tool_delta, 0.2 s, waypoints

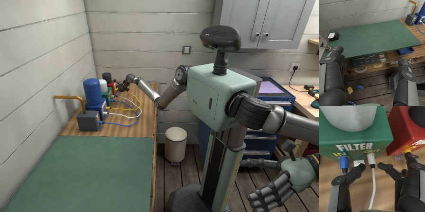R -372 759 1483, -62 74 27, 14 -23 96, 28, tips 0 -24 144, 23 82 143, 0 22 146, -23 83 143. L 253 441 343, -86 50 13, 23 14 96, 126, tips 0 76 145, 23 -74 147, 0 -74 147, -23 -74 147. Base. Camera 840, 0 51 86, 100 -1 0

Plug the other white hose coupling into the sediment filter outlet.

R496503454500500500515t500493501i500515490m500509500r500515490 L499500500 B500500500
